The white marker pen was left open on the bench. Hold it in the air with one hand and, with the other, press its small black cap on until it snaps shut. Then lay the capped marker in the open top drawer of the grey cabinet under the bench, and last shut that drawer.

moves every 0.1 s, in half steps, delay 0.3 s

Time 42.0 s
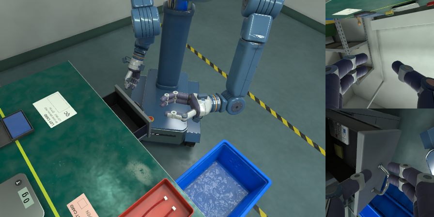C551 R480711454471578444544563564026t500478645i512521647m488521647e499606438 L519637365402497481519480404040t500529646i512472647m488472647e582566416

R498500502498502500500
R492508497492510499500
R485518488484520498500
R474522479476528497500
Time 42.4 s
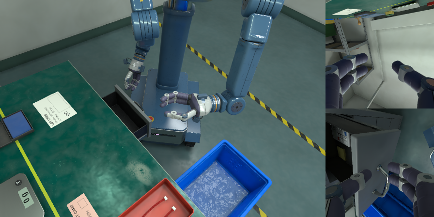C551 R480711454471577443545563563026t500478645i512521647m488521647e499606438 L519638364402497481519480404040t500529646i512472647m488472647e582566416

R463518471468536494500
R452510460463542490500
R441506451460546483500t500495502
R436502446458546477500t500493502
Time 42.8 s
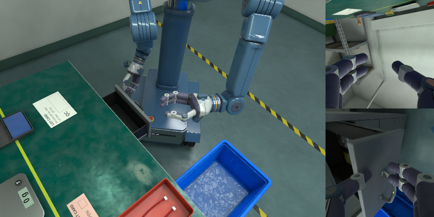C551 R476715451463570439554570547022t500482644i512521647m488521647e496612441 L519637365402497481519480404040t500529646i512472647m488472647e582566416

R438500446459546471500t500492503
R440498447462544467500t500491503
R440496447464540465500t500491503
R438494446464538463500t500491503
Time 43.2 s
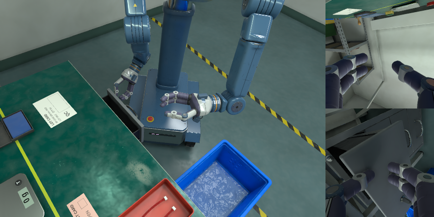C551 R464716440451557435573568505022t500482644i512521647m488521647e489613441 L519638364402497481519480404040t500529646i512472647m488472647e582566416

R438496448464536463500t500491502
R436496446464536463500
R437496450468532466500
R436496460471528470500
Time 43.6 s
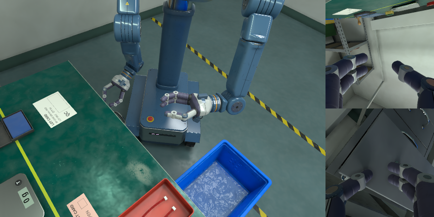C551 R452716429446553435583545467025t500479645i512521647m488521647e480610439 L519637365402497481519480404040t500529646i512472647m488472647e582566416

R439498471475522475500
R450500484482516482500
R464500494490510487500t500497501
R474500499493506491500t500502500
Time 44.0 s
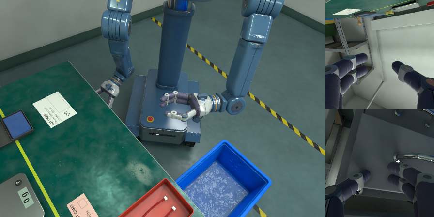C551 R439715420443551436580515441028t500476646i512521647m488521647e470608438 L519637364402497481519480404040t500529646i512472647m488472647e582566416

R480500500495506493500t500505499
R488500503
Rt500503499
R498498500498500500500
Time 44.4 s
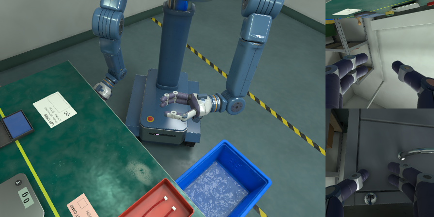C551 R432716418443551436576503435031t500474647i512521647m488521647e466608439 L519637364402497481519480404040t500529646i512472647m488472647e582566416

Rt500502500
hold
hold
R496498498
